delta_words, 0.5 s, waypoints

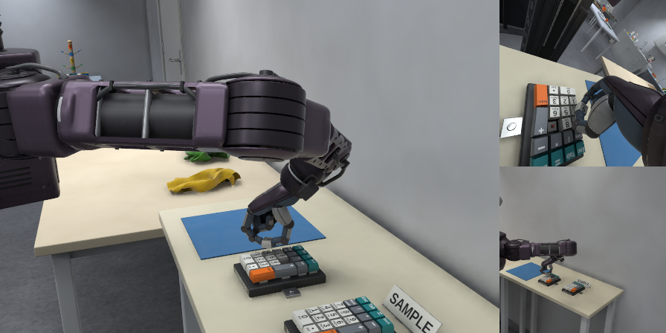R 15 383 806, 0 100 1, -93 -1 36, 6, tips 14 25 90, 15 51 92, 6 38 53, -8 35 47, -18 35 43. Base. Camera 428, -1 29 96, 100 4 0

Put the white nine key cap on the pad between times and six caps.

R right 26 down 4 near 30 tipnear 1 ccw 37 close 6t501506497i501494497m500500501r500500500l501499501 B500500500
